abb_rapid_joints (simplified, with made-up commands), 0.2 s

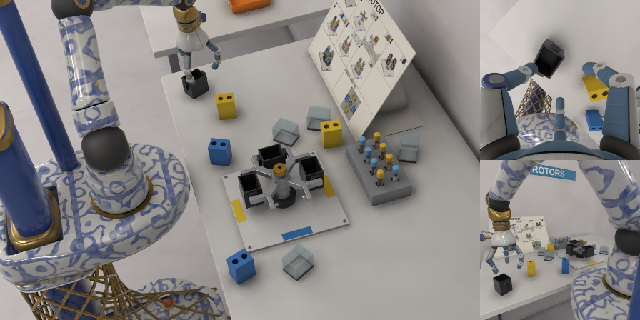R joints -94 40 -58 102 38 61 84, 343 359 1004, 0 -1 -100, 46 -89 1, 79, tips 0 -47 146, 42 24 146, -41 24 147. Torso joints 581. Base. Camera 187 -1286 2358, 10 68 -73, 96 -26 -11
MoveAbsJ [-94.0,39.7,-58.3,102.0,37.8,60.8,84.2], v10, fine, tool0;
g_MoveTo 79.3;
Set_thumb [0.0,-47.4,146.3];
Set_index [41.6,23.7,146.3];
Set_middle [-41.2,23.9,146.9];
Set_torso [580.9];
Set_base [0.0,0.0,0.0];

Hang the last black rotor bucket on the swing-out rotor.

MoveAbsJ [-94.3,42.9,-56.3,99.8,40.7,60.3,89.2], v200, fine, tool0;
Set_thumb [0.0,-47.6,146.3];
Set_index [42.0,23.3,146.4];
Set_middle [-41.3,24.0,147.0];
